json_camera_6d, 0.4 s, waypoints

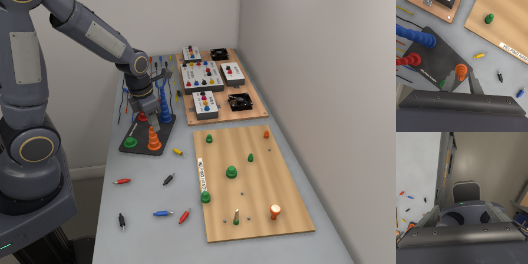R -423 121 416, 3 76 64, -90 31 -32, 110. L -139 -26 921, 15 71 69, 48 55 -68, 32. Base. Camera 671, -3 -76 -64
{"right": {"position": [-0.423, 0.121, 0.416], "rotation": [0.441, 0.569, -0.694, -0.897, 0.305, -0.320], "gripper": 0.110}, "left": {"position": [-0.139, -0.026, 0.921], "rotation": [0.865, -0.431, 0.256, 0.477, 0.554, -0.682], "gripper": 0.032}, "base": [0.000, 0.000, 0.000]}

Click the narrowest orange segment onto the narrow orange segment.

{"right": {"position": [-0.423, 0.121, 0.416], "rotation": [0.441, 0.569, -0.694, -0.897, 0.306, -0.319], "gripper": 0.110}, "left": {"position": [-0.004, -0.057, 0.951], "rotation": [0.859, -0.458, 0.229, 0.477, 0.556, -0.681], "gripper": 0.032}, "base": [0.000, 0.000, 0.000]}
